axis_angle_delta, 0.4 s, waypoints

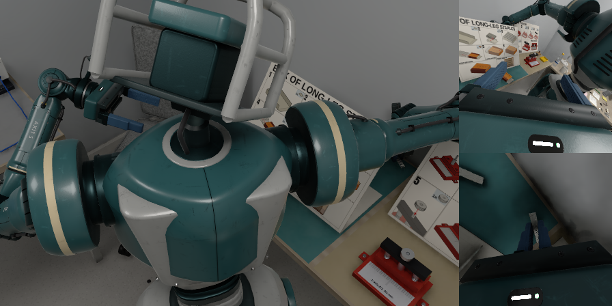R 346 -628 53, 19 -24 -95, 0 -97 24, 12. L 338 66 372, -43 -88 -21, -90 38 23, 110. Base. Camera -458 65 1076, 66 -16 -73, -23 -97 0

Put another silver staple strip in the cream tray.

right position: 0.5 3.2 15.5; rotation: 0.87 -0.26 0.42 4.9; gripper: 0.6
left position: 0.0 0.0 0.0
base: 0.0 0.0 0.0
